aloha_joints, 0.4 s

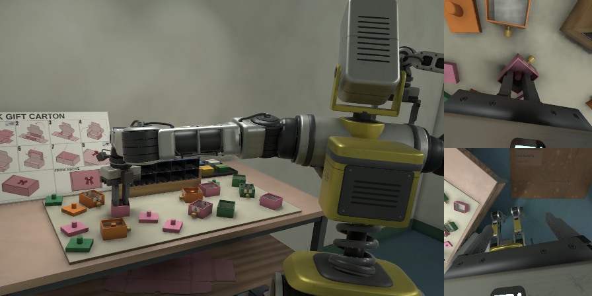R joints 148 45 -116 107 -48 97 -125, 352 -197 341, 0 0 -100, 0 -100 0, 110. L joints 99 117 -107 92 -94 81 -154, 185 629 39, 0 0 -100, 77 -64 0, 21. Torso joints 366. Base. Camera -832 280 490, 97 5 -23, 7 -99 9
[1.728, 2.043, -1.874, 1.609, -1.648, 1.415, -2.682, 0.19, 2.582, 0.789, -2.031, 1.866, -0.845, 1.685, -2.186, 1.00, 0.366, 0.000, 0.000, 0.000]

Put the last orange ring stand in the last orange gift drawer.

[1.712, 2.051, -1.804, 1.615, -1.640, 1.472, -2.688, 0.19, 2.582, 0.789, -2.031, 1.866, -0.844, 1.686, -2.186, 1.00, 0.366, 0.000, 0.000, 0.000]
